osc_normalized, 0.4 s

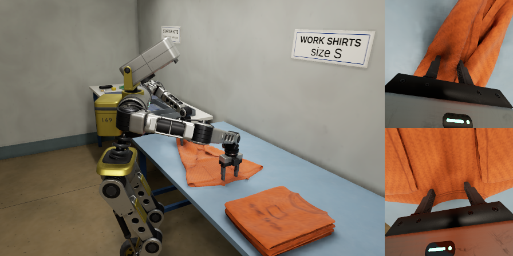R 511 -64 14, 0 0 -100, 89 46 0, 70. L 299 344 21, 0 0 -100, 89 46 0, 39. Base. Camera 242 -1301 724, 6 94 -34, 100 -5 2

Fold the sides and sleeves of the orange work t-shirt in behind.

[0.000, 0.000, 0.000, 0.000, 0.000, 0.000, -0.27, -0.016, -0.008, 0.005, 0.001, 0.007, 0.000, 0.40, 0.000, 0.000, 0.000]
